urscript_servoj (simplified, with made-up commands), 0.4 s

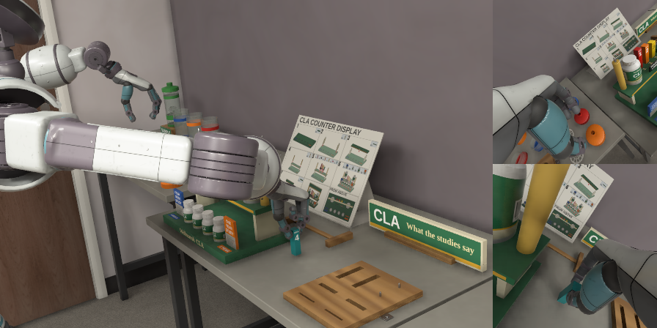R joints 104 58 -103 114 37 -57 76, 711 -245 78, 3 0 -100, 100 -2 3, 4, tips 22 42 153, 24 76 155, 9 56 78. L joints 118 91 -87 120 84 -62 17, 594 457 331, 0 0 -100, -97 25 0, 48, tips 22 -23 153, 34 -92 155, 9 -92 154. Torso joints 481. Base. Camera -135 -1506 744, 47 83 -29, 85 -52 -10
right: servoj([1.8110, 1.0194, -1.8029, 1.9820, 0.6523, -0.9956, 1.3277])
right: rq_move(247)
right: set_thumb([0.022, 0.042, 0.153])
right: set_index([0.024, 0.076, 0.155])
right: set_middle([0.009, 0.056, 0.078])
left: servoj([2.0674, 1.5827, -1.5148, 2.0919, 1.4710, -1.0815, 0.2968])
left: rq_move(151)
left: set_thumb([0.022, -0.023, 0.153])
left: set_index([0.034, -0.092, 0.155])
left: set_middle([0.009, -0.092, 0.154])
set_torso([0.481])
set_base([0.000, 0.000, 0.0000])

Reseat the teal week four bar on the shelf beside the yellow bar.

right: servoj([1.8017, 1.0185, -1.8037, 1.9736, 0.6453, -0.9814, 1.3214])
right: rq_move(255)
right: set_thumb([0.026, 0.064, 0.145])
right: set_index([0.027, 0.054, 0.147])
left: rq_move(150)
left: set_index([0.033, -0.093, 0.154])
left: set_middle([0.009, -0.093, 0.154])
set_base([0.000, 0.000, -0.0002])
